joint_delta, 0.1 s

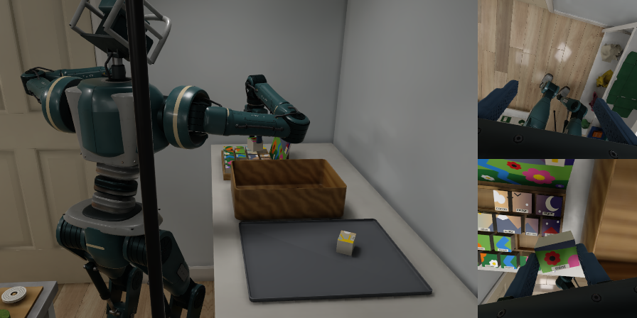R joints 72 58 -59 106 -96 108 93, 441 -293 173, 0 -1 -100, -74 -68 1, 55. L joints 101 65 -91 121 -81 95 -99, 379 263 191, 0 0 -100, 42 -91 0, 110. Torso joints 405. Base. Camera -935 -716 630, 88 31 -35, 34 -94 1

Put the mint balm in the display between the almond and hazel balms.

R514436433455471450617498 L500500500500501500500500 B500500500
